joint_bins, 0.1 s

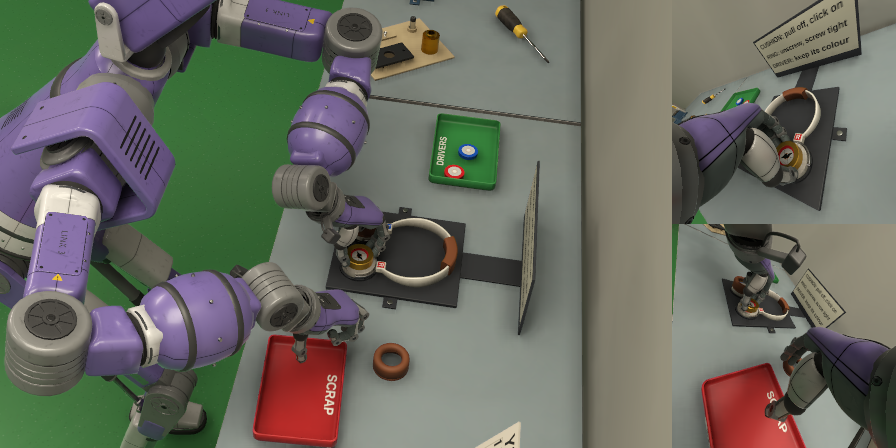R joints -32 98 49 126 87 -40 -3, 429 -244 82, 0 0 -100, 71 71 0, 71, tips 15 4 124, 24 90 125, 6 90 126, -10 40 66. L joints 116 6 -103 107 59 -108 143, 448 -25 42, 1 -1 -100, -74 -67 0, 39, tips 15 -20 124, 23 -74 125, 6 -74 125, -11 -43 55. Torso joints 370. Base. Camera 556 -1113 1274, -9 68 -73, 99 17 3

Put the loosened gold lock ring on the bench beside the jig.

128 128 128 128 128 128 128 189 128 128 128 128 128 128 128 128 128 128 128 128 131 128 126 129 131 130 129 63 128 128 128 128 128 128 128 128 128 128 128 128 128 128 128 128
